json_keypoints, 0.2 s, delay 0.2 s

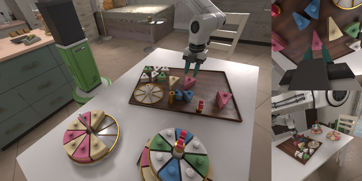R 765 136 97, 0 0 -100, -100 5 0, 34. Base. Camera 894 -450 484, -50 56 -66, 80 60 -10
{"arm": {"points": [765.3, 136.5, 217.2, 792.0, 134.6, 97.1, 737.7, 137.4, 97.3]}, "base": [0.0, 0.0, 0.000]}

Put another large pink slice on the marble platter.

{"arm": {"points": [765.1, 136.5, 208.8, 792.0, 134.7, 88.8, 737.6, 137.6, 88.9]}, "base": [0.1, 0.0, 0.000]}
